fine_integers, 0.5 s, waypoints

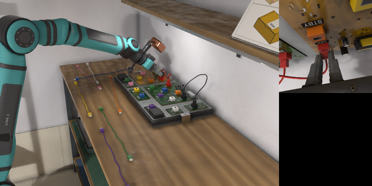R 936 -32 71, 68 -28 -68, 39 92 0, 13. Base. Camera -136 -1011 616, 63 66 -41, 72 -69 -1
93641,-3192,7058,4577,22757,-2010,1269,0,0,0

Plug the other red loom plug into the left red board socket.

93708,-3166,7076,4627,22772,-2007,3156,9,14,1
